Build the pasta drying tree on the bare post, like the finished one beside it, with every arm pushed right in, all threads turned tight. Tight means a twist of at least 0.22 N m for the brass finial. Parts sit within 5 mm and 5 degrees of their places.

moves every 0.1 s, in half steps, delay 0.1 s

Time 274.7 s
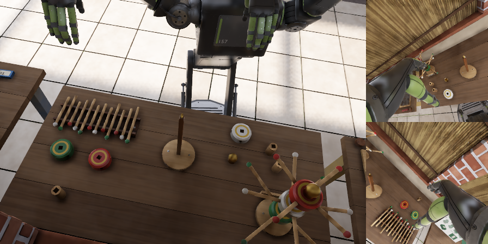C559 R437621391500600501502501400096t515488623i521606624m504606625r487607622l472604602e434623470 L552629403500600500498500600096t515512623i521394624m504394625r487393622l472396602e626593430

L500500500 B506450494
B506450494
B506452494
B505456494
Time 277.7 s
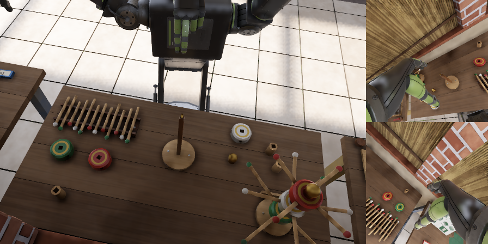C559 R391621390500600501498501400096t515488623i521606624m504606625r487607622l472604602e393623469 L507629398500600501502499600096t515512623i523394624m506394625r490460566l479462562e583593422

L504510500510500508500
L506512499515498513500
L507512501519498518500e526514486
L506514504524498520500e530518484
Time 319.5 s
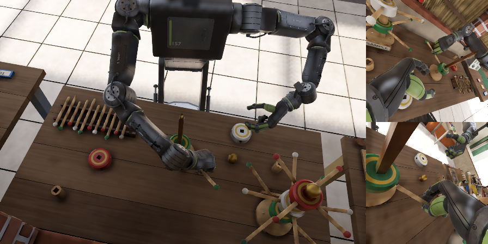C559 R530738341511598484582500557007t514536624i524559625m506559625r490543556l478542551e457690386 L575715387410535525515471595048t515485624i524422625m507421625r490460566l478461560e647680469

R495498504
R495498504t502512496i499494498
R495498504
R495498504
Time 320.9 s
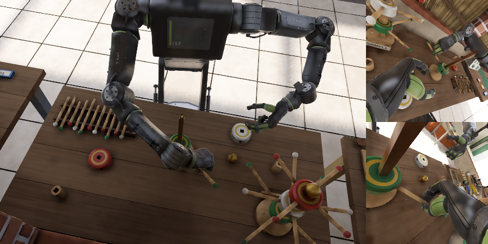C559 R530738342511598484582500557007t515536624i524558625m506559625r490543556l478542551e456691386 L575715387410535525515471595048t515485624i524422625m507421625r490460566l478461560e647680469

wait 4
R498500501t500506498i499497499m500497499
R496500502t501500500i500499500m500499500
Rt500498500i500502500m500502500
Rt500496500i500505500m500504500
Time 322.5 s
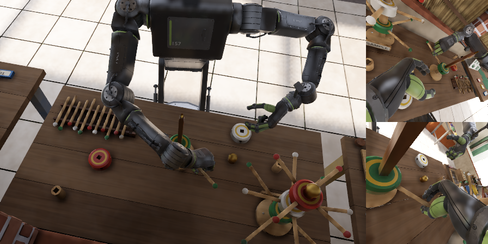C559 R529738342511598484582500557019t515530625i524564626m507563625r490541562l479539556e455691386 L575715387410535525515471595048t515485624i524422625m507421625r490460566l478461560e647680469

Rt500495500i500505500m500506500r500500502 Lt500495500i500505500m500505500
R496494502r500500502 L493502503498500501500
R495486504r500500502l500500501 L484504503497502503500i500505500m500505500
R490472507t500498500 L470510503495506504500t500496500i500505500m500505500
R482462508500502500500t500507500i500494500m500495500r500499501 L458514504492508506500m500505500e505494473
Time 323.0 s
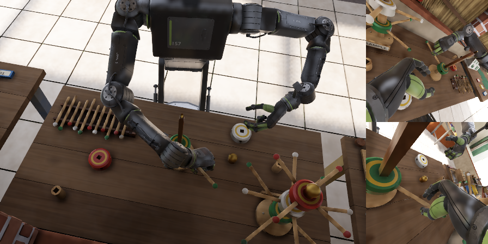C559 R529737342511598484582500557028t515525625i524569626m507569625r490541565l479539559e455691386 L574716387409534525516472595039t515481624i524427625m506426625r490460566l478461560e647680469

R459462507501508502500t500507500m500495500l500501501 L452516506490508507500t500497500m500503500
R435468507503514503500i500494500m500495500 L450514505485508507500t500497500i500502500m500502500
R411478512505518502500t500501500i500498500m500499500e415494517 L449510504476508504500t501486497i499507498m500507497r500499498l501499498
R395490519506522499500t500505498i500496499m500497499r500500499l501500499 L454506501467508500500t500496499i500502499m500503499r500499500l501500499
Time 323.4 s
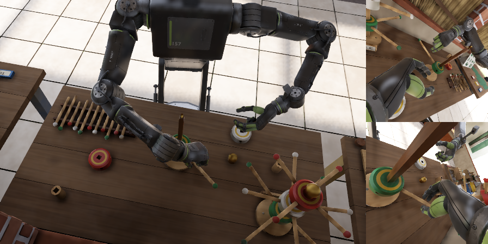C559 R521729344509598484585501552017t515531625i524563626m507564625r490540566l478539560e445689387 L564719388409532528523481595031t515477624i524431625m506431625r490460566l478461560e648682463

R384498531508526499500t500501500i500499500m500498500r500500501l501500500 L470498492458508490500t500502501i500498501m500498501
R383504542511526495500m500498500 L488494479450506481500m500496502r500500501l500500501e492522497
R391510554510526493500i500501500r500500501 L506494464449504475500t500504501e497510488
R396518567510526493500t500499500 L517496450452504471500m500499500e498510481
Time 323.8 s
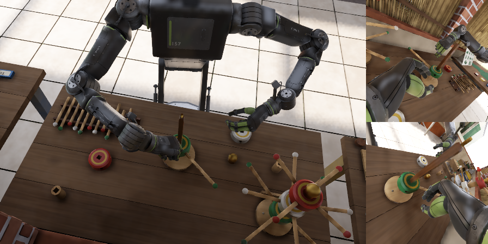C559 R497728350508599488593497536014t515533624i524561626m507562625r490540566l479539560e421691398 L558719386413545521528509596028t515475624i523431626m506432625r490460566l479461559e645691463

R403526577511526491500 L518502443456504472500e495514469
R410530583510524489500 L516508438463504471500
R416536586508522490500 L510516436470504472500
R421540587507522492500 L503520435472506473500
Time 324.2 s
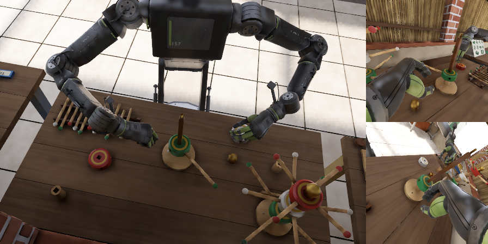C559 R475733367513599493598488516014t515532624i524561625m507562625r490540566l479539560e399692420 L562721373426567505536533587030t515476624i523430626m506431625r490460566l479461560e644694456

R422544590507522492500 L498526428473508470500
R424544589506520493500 L495530426476508471500
R423546588507520497500 L490532425479508472500
R425546582506520499500 L487534429479508474500
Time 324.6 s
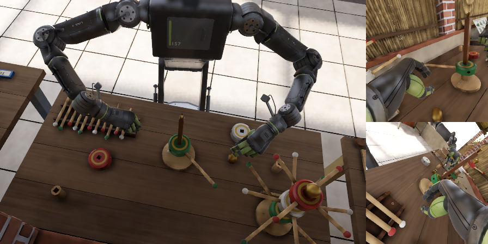C559 R459742387518598495598482499014t515532624i524561625m507562625r490540566l479539560e385682446 L563727357442581493548541577030t515476624i523430626m506431625r490460566l479461560e638702444

R432542573504518500500 L487534433482506475500
R445534558504514500500 L486532440486506478500
R463522539504510500500 L485532443486508480500
R480512520503504501500 L482532447489508481500
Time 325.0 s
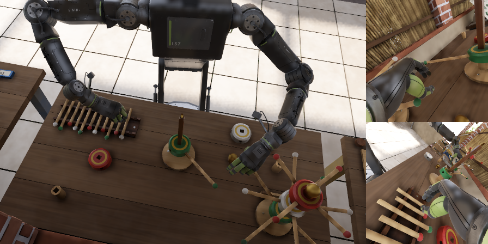C559 R444750403518598496597482485014t515532624i524561625m507562625r490540566l479539560e382664458 L560734341457589485560541569030t515476624i523430626m507431625r490460566l479461560e629708430

R493506508 L482530447489506481500
L481530449490506483500
R501500502 L483530453491506484500
L484528455491506484500
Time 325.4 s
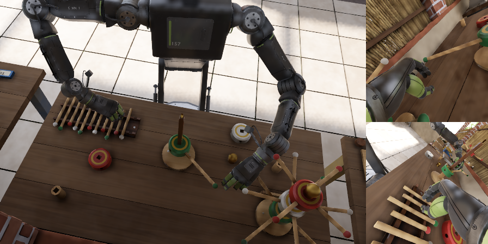C559 R441752406517598497597483482014t515532624i524561625m507562625r490540566l479539560e382662459 L556741329469593480569537562030t515476624i523430626m507431625r490460566l479461560e620711420

L483528457491506484500
L481526458492504486500
L482526460492504486500
L483526462492506486500
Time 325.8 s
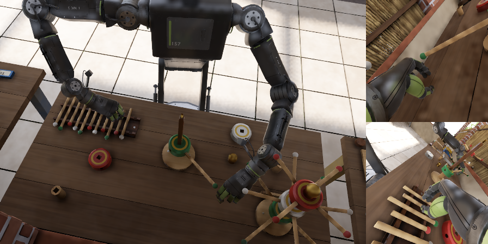C559 R441752406517598497597483483014t515532624i524561625m507562625r490540566l479539560e382662459 L552748319478594475576532557030t515476624i523430626m507431625r490460566l479461560e612712411

L483526464492506488500
L482524464494504487500
L480520470495504489500
L476514476495502494500
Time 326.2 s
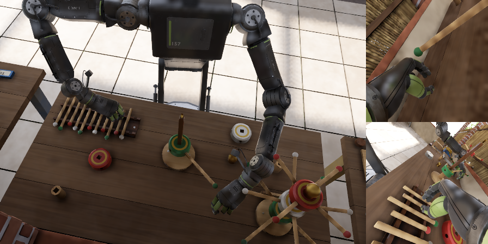C559 R441752406517598497597483483014t515532624i524561625m507562625r490540566l479539560e382662459 L549754310487595471581527552030t515476624i523430626m507431625r490460566l479461560e602711404

L474506486496502495500
L474502492
L481498498
L489498501
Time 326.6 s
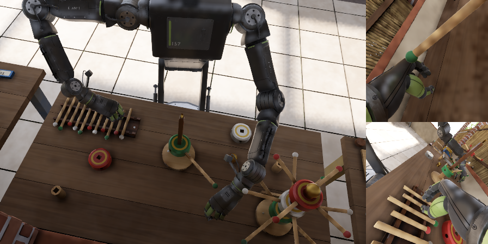C559 R441752406517598497597483483014t515532624i524561625m507562625r490540566l479539560e382662459 L543756306490594469583525550030t515476624i523430626m507431625r490460566l479461560e596710400

L496498502
hold
hold
hold
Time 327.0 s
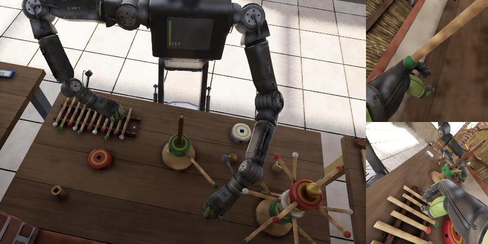C559 R441752406517598497597482483014t515532624i524561625m507562625r490540566l479539560e382662459 L541755306490594469583526550030t515476624i523430626m507431625r490460566l479461560e595710400

hold
hold
hold
R503500501 L503500501
R504500500
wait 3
L500494504
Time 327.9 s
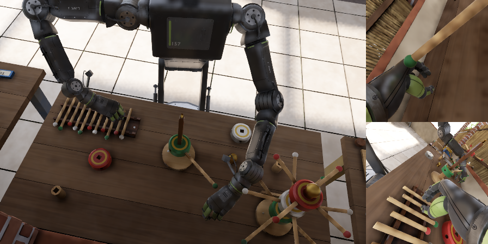C559 R442752406517598497597482483014t515532624i524561625m507562625r490540566l479539560e382662459 L542755306490594469583526550030t515476624i523430626m507431625r490460566l479461560e595710400

L500490509
L495492513
L489496518
L487500519e512502508
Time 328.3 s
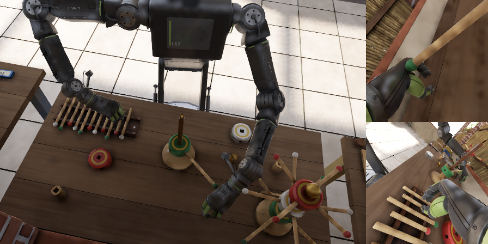C559 R442752406517598497597482483014t515532624i524561625m507562625r490540566l479539560e382662459 L541754308490594469583526550030t515476624i523430626m507431625r490460566l479461560e597710401

L484504518
R501500502 L484504518
L479506523
L482504519
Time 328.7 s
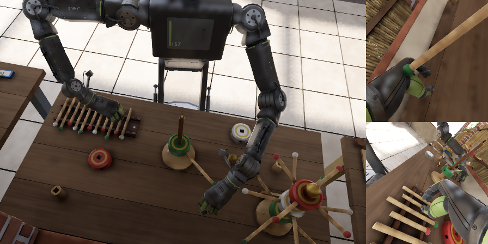C559 R442752405517598497597483483014t515532624i524561625m507562625r490540566l479539560e382662459 L538754311489595470583526550030t515476624i523430626m507431625r490460566l479461560e599711402

L487504515
L491504509497498497500
hold
hold
